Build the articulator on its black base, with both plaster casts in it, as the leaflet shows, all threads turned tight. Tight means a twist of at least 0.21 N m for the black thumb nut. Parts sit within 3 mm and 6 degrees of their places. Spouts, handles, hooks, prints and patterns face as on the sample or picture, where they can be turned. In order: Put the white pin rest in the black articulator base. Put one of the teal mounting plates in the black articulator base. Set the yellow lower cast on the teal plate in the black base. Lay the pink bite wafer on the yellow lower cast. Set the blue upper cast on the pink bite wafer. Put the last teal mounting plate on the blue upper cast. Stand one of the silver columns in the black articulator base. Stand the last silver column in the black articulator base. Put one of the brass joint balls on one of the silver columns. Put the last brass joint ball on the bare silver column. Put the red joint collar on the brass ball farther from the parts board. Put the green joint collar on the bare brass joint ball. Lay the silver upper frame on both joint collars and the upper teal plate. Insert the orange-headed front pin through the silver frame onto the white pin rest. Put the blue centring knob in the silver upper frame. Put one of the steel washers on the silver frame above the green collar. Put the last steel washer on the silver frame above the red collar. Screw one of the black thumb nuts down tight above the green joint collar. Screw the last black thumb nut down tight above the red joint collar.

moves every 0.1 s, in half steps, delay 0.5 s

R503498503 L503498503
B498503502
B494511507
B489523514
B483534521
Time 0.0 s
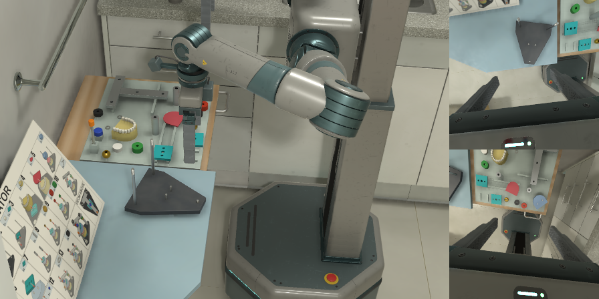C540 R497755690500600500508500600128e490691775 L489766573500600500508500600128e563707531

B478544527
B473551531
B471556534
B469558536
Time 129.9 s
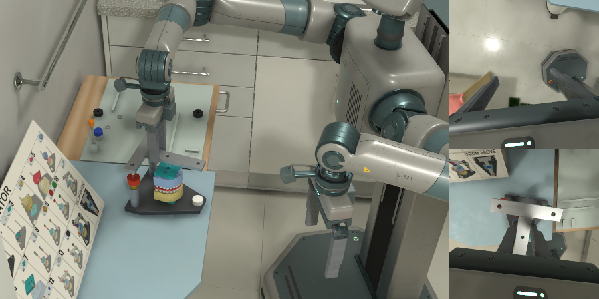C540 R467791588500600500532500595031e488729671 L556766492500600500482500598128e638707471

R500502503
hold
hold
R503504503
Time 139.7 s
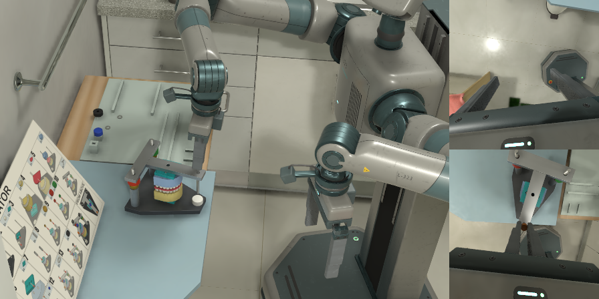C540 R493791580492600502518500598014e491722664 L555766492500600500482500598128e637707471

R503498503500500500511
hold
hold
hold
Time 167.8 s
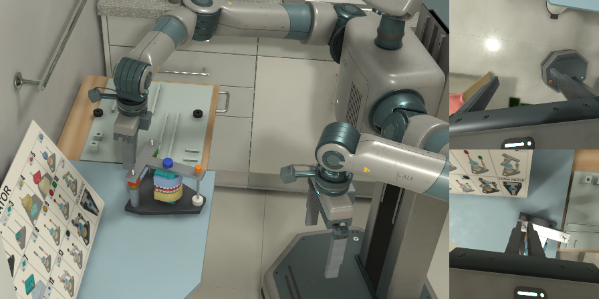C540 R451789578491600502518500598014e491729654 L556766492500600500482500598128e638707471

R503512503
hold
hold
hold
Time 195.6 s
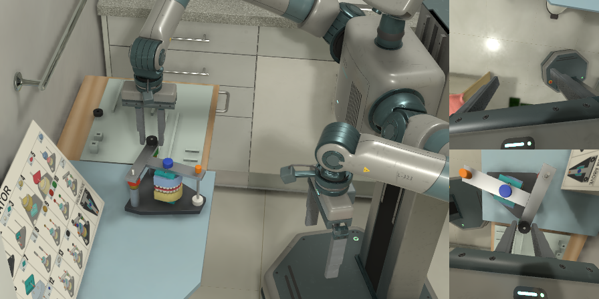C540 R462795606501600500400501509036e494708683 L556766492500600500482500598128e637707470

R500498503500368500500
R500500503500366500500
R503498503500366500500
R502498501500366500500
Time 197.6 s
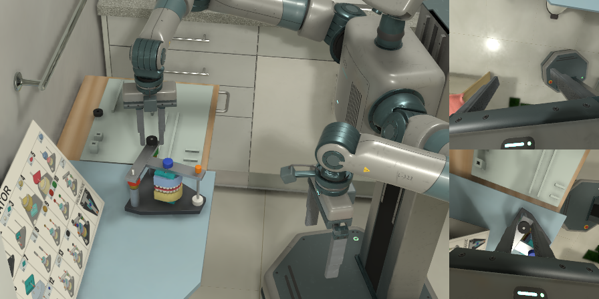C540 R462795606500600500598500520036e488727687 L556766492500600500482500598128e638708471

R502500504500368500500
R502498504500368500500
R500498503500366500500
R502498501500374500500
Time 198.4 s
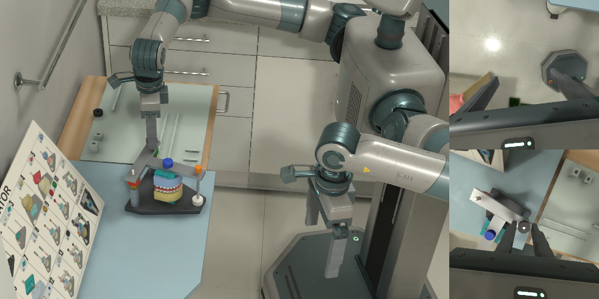C540 R462795606500600500480500598036e486733688 L556766492500600500482500598128e638707470

hold
R502498501500500500464
hold
hold
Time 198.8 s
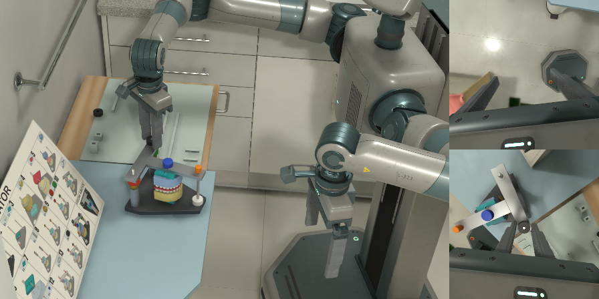C540 R462795606500600500436500577036e486735687 L556766492500600500482500598128e638708470

hold
R502498501500508500500
R502498501500546500500e501492496
R502498501500592500500
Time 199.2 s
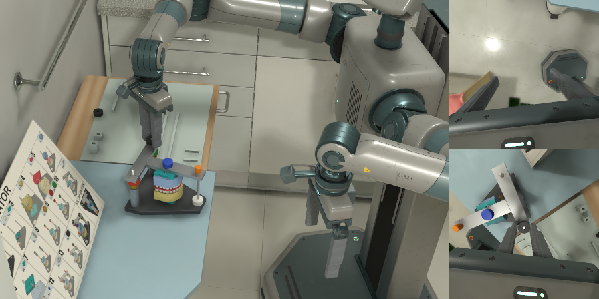C540 R462795606500600500435500576028e486735687 L556766492500600500482500598128e638708470

R500498503500626500500
R500498503499638502500
R500498503500640500500
R500498503500640500500e503484497
R500498503500642500500
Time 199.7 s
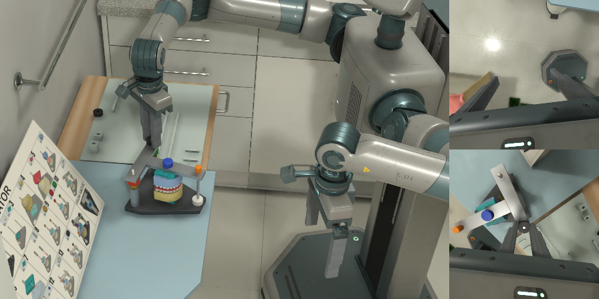C540 R462795606500600501441500580028e486735687 L556766492500600500482500598128e638708470

R500498503502642501500
R502498504502642501500
R502498504502642501500
R502498504502642501500e505476494
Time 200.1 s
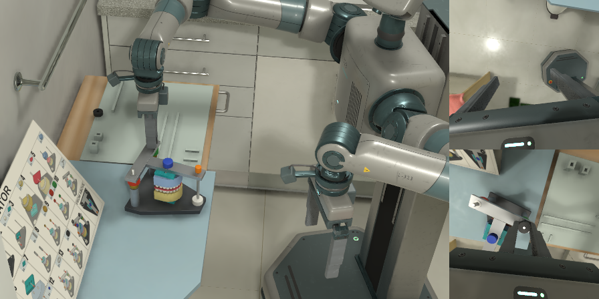C540 R462795606501600500512500599028e487733687 L556766492500600500482500598128e638707470

R502498504500642500500
R502498504500642500500
R502498504500642500500
R502498504501642498500
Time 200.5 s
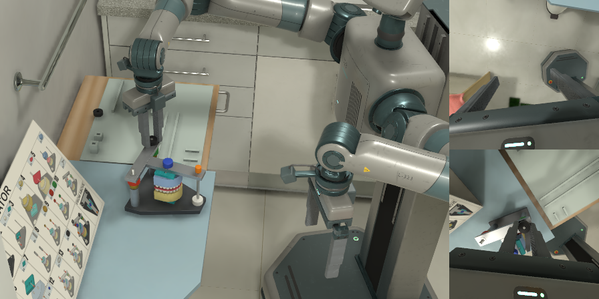C540 R462795606501600500582500558028e487730688 L556766492500600500482500598128e638707470

R503498503501642498500e506476490
R503498503501640498500
R503498503501640498500
R503498503501642498500
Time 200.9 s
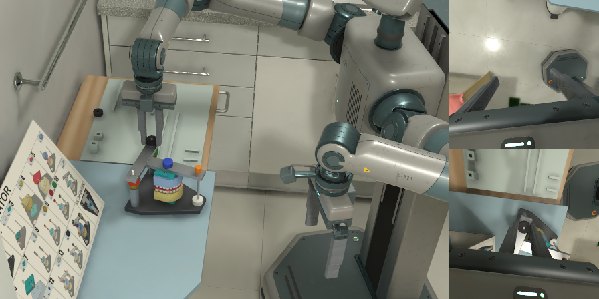C540 R462795606500600500598500478028e488726688 L556767492500600500482500598128e638707471

R502498504500642500500
R502498504500642500500
R502498504500642500500e509470487
R502498504500642500500
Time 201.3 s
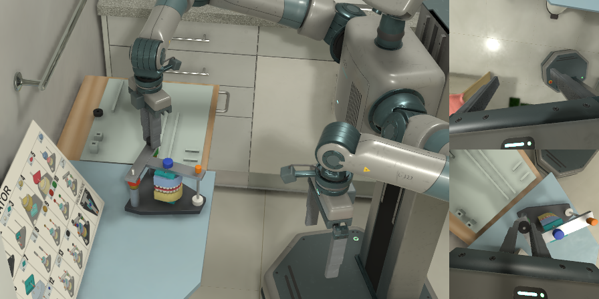C540 R462795606500600500550500413027e489722687 L556766492500600500482500598128e638708471

R503498503501642498500
R503498503501642498500
R503498503501636498500
R503498503501604498500
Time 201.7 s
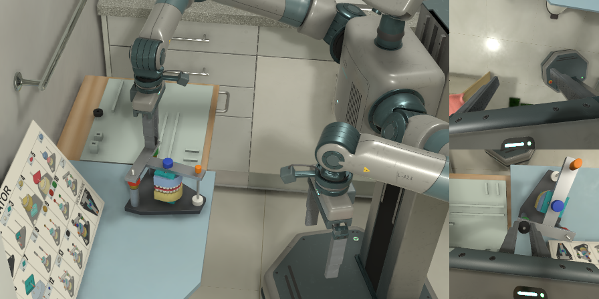C540 R462795606500600500470500405027e490718686 L556766492500600500482500598128e638708471

R502498504501568498510
R502498504501532498509
hold
R502498501500504500500
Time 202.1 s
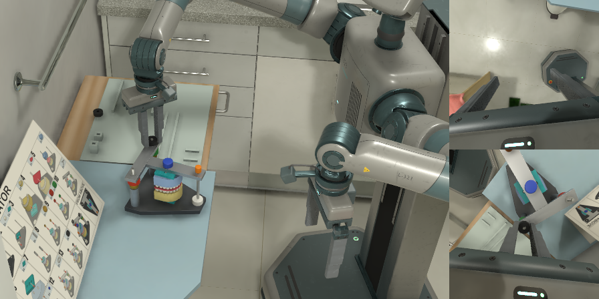C540 R462795606500600500409500459027e492712685 L556766492500600500482500598128e638707471

R502498501500494500500
R503498503500456500500
R503498503500414500500
R503500503500382500500
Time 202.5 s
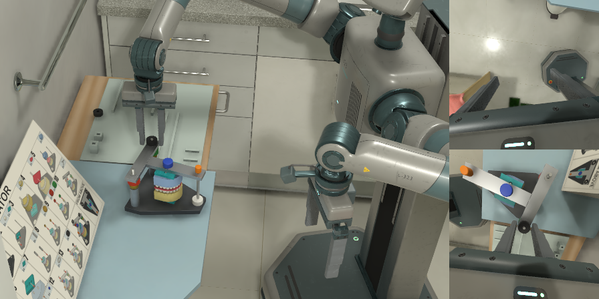C540 R462795606500600500400500507036e494709684 L556766492500600500482500598128e637707471

R500500503499370502500
R502500501500368500500e490528505
R502498501500366500500
R502498501500366500500
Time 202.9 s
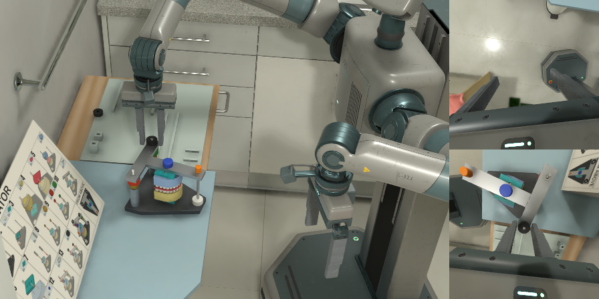C540 R462795606501600500400501502036e493709683 L556766492500600500482500598128e638707471

R502498501498366499500
R502498504498368499500
R502498504498368499500
R502498504499366502500
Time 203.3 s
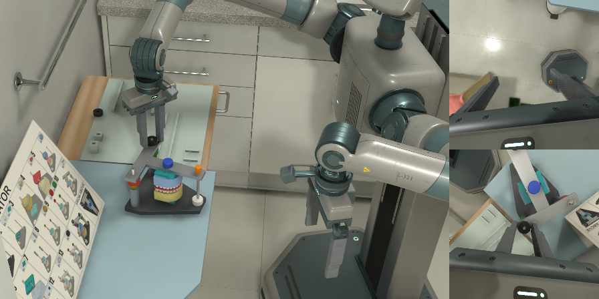C540 R462795606500600500423500436036e491715685 L555766492500600500482500598128e638708471

R502498501499366502500e494520500
R502498501499366502500
R502498501500368500500
R503498503498366499500
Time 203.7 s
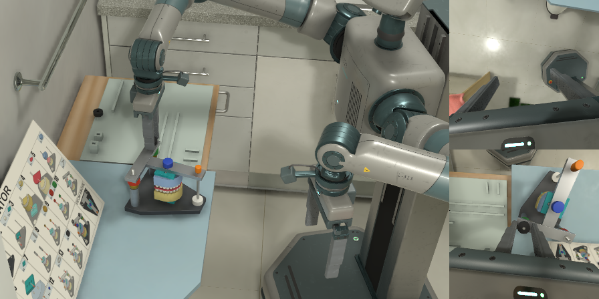C540 R462795606501600500491500400036e490719686 L556766492500600500482500598128e638708470

R500498503500366500500
R500498503498366499500
R503500503500368500500
R502498501500368500500
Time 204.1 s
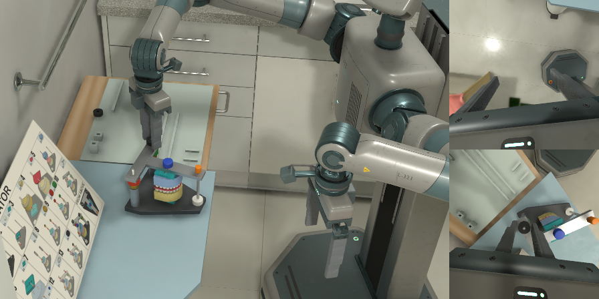C540 R462795606500600500564500423036e489723687 L556766492500600500482500598128e638708471

R503498503500366500500e497514497
R502498501500366500500
R500498503500366500500
R500498503500366500500
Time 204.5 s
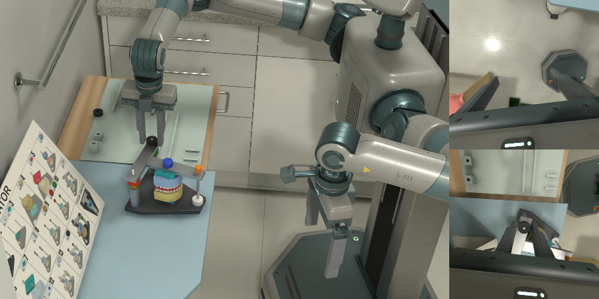C540 R462795606500600500600500492036e488727687 L556766492500600500482500598128e638708471

R503498503498366499500
R503500503498368499500
R503500503500368500500
R500498503500368500500
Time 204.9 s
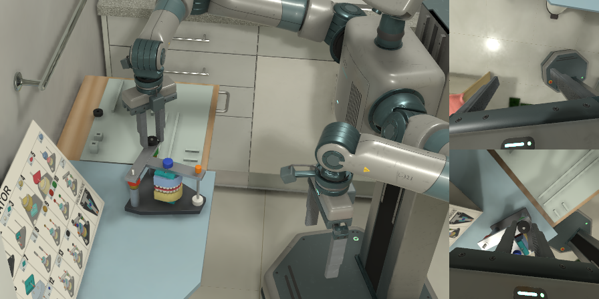C540 R462795606500600500577500564036e487730687 L556766492500600500482500598128e638707470

R502498501500374500500e500508497
R502498501500410500500
R503498503500452500500
hold
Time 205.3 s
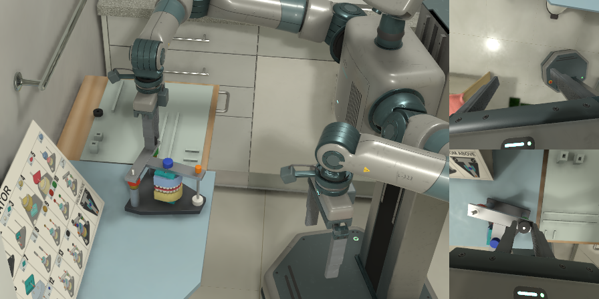C540 R462795606501600500509500600036e486733688 L556766492500600500482500598128e638707470

hold
hold
R500498503499500502464
hold
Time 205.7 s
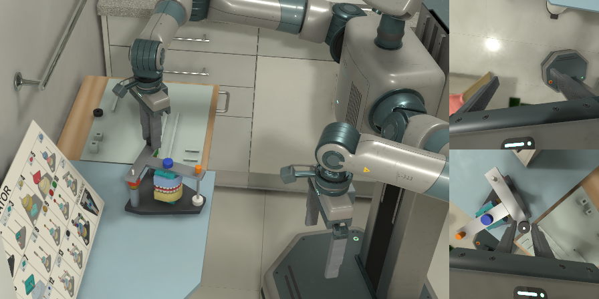C540 R462795606501600500441500581036e486735687 L556767492500600500482500598128e638708470

hold
hold
R502498501500508500500
R502498501500544500500
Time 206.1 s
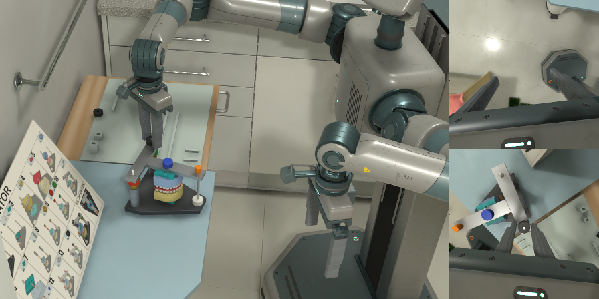C540 R462795606501600500435500576036e486735687 L556766492500600500482500598128e638708471

R502498501500588500500
R502498501500620500500
R500498503500634500500
R500498503500636500500
R500498503500638500500e503482497
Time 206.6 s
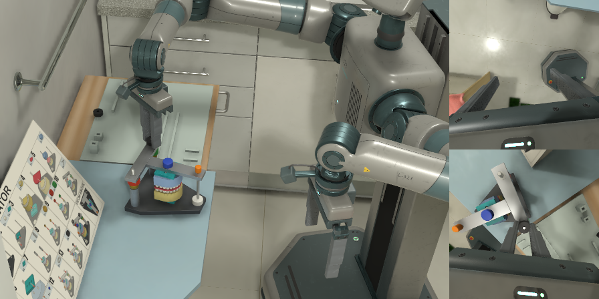C540 R462795606500600500437500578027e486735687 L556766492500600500482500598128e638708471

R500498503502638501500
R502498504502638501500
R502498504502636501500
R502498504500636500500
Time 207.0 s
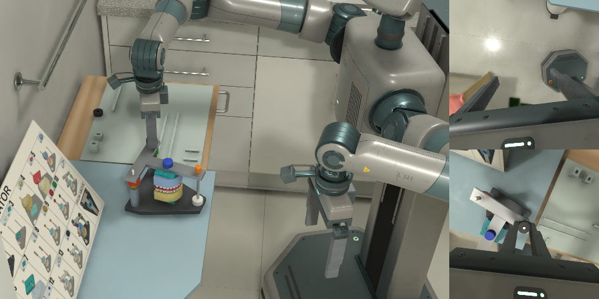C540 R462795606501600500500500600027e486734687 L556766492500600500482500598128e638708471

R502498504501636498500
R502498504501638498500e505478494
R502498504501638498500
R502498504501638498500
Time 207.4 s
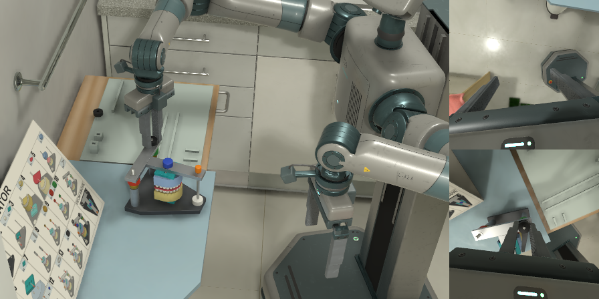C540 R462795606500600500572500569027e487731688 L556766492500600500482500598128e638707470

R502498504501638498500
R502498504501638498500
R502498504501638498500
R505498504500636500500
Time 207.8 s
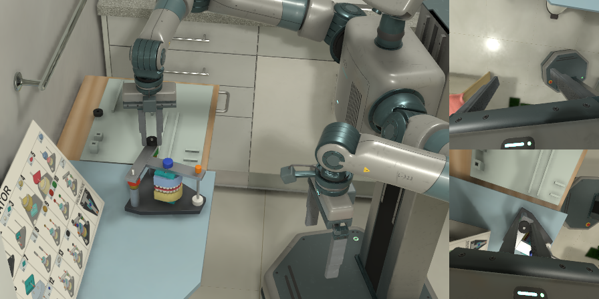C540 R462795606500600500600500497027e487728688 L556766492500600500482500598128e638707470

R505498504500636500500e506474490
R505498504500636500500
R503498503500638500500
R503498503501638498500
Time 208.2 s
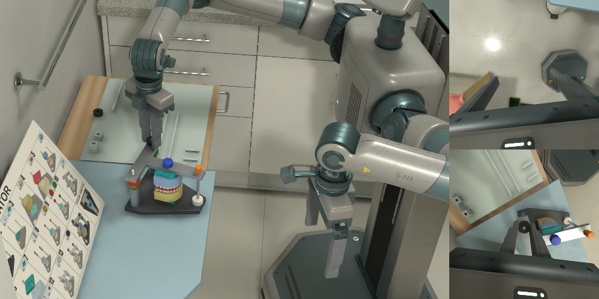C540 R462795606500600500566500425027e488724687 L556766492500600500482500598128e638707471

R503498503501638498500
R503498503501632498500
R503498503501602498500
R503498503501568498500
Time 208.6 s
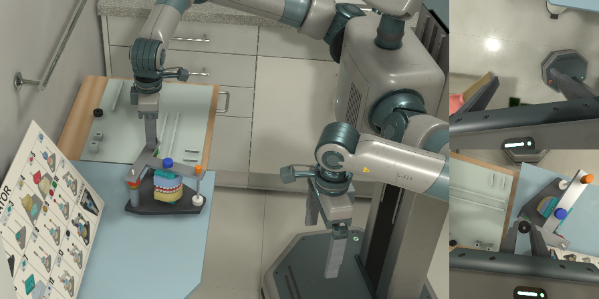C540 R462795606500600500492500400027e490720687 L555766492500600500482500598128e638707471

R503498503501536498500
hold
hold
hold
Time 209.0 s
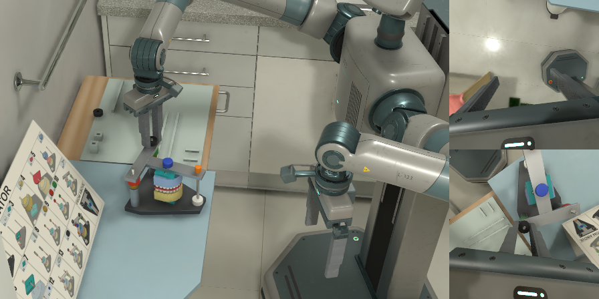C540 R462795606500600500424500435027e491716686 L556766492500600500482500598128e638707471

hold
R503498503500502500511
hold
hold
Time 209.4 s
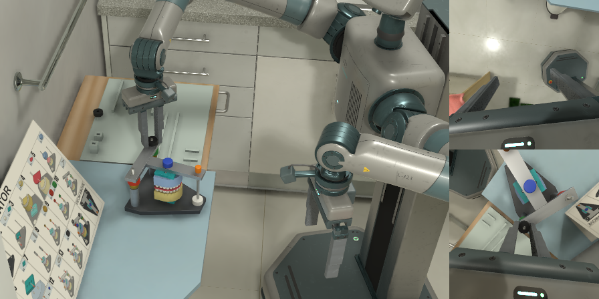C540 R462795606500600500412500452027e492714685 L555766492500600500482500598128e638707470

hold
hold
hold
R500470503
R498446509500498500500e511472499
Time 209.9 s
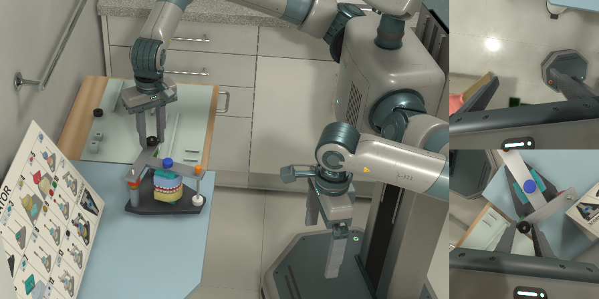C540 R462795606500600500412500452038e492714685 L556766492500600500482500598128e638708470

R486444525498482499500
R477466546497462497500
R467492561497442497500
R461506567495428496500
R463514565495420496500
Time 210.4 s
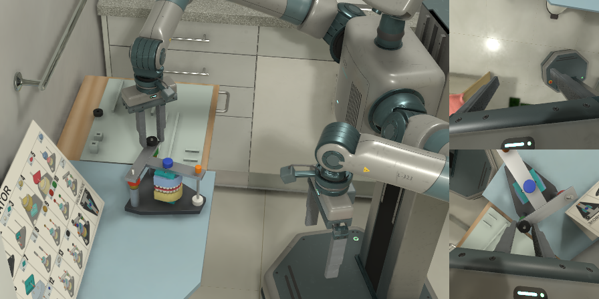C540 R462793606500600500412500453038e492714685 L555766492500600500482500598128e638707470

R464518564497416495503
R465518562498414496500
R464520564498416496500
R467522564498416496500
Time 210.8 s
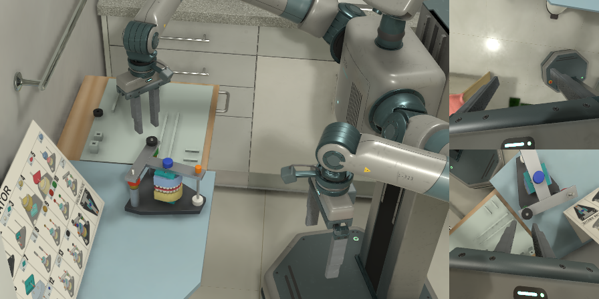C540 R458788613501600499425500434038e493712690 L556766492500600500482500598128e638707470

R465524565500416494500
R465524565500414494500
R464524564500414494500
R465526565501416496500
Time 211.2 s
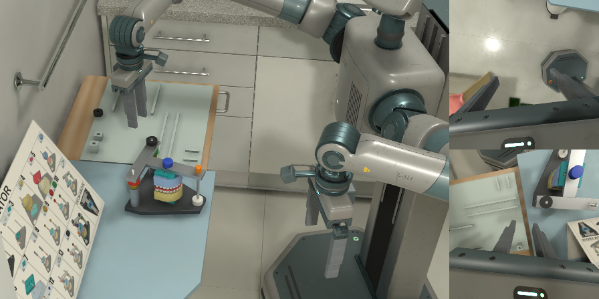C540 R451791624505600499465501406041e491719698 L556766492500600500482500598128e638708470

R465526565503416497500
R467526564504416495500
R464526564504416495500e497518500
R464526564504416495500
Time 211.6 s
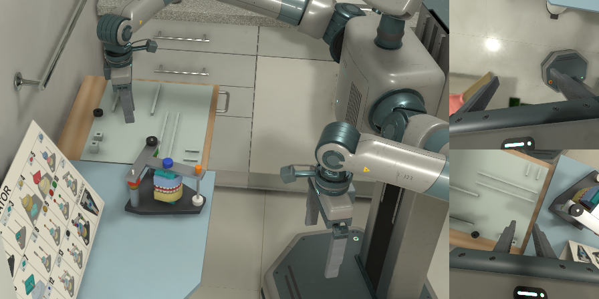C540 R445795634509600501514500401041e490725702 L556766492500600500482500598128e638708470

R464528564505416497500
R463528565505414497500
R461530564504414498500
R461530564506416500500
